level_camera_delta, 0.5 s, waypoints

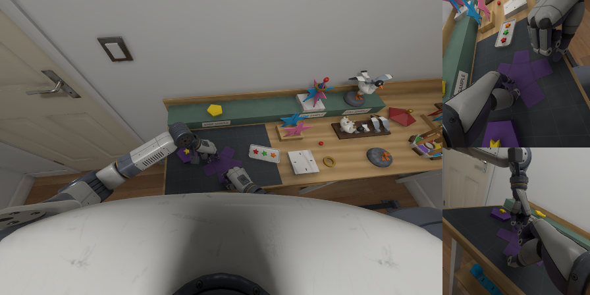R 14 632 177, -43 87 23, -39 -41 83, 4, tips 15 21 125, 20 42 64, 5 40 64, -10 37 59, -21 38 54. L -67 647 264, -14 97 -21, -90 -21 -37, 0, tips 26 -73 104, 15 -106 124, 5 -40 64, -10 -38 59, -21 -38 54. Base. Head 0 62. Camera 671, 0 89 46, 100 0 0

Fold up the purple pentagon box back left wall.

R498512507500500500499t500500500i500500501m500500500r500499501l501500500 L499505500499500501500t500500500i500500500m500500500r500500500l500501500 B500500500
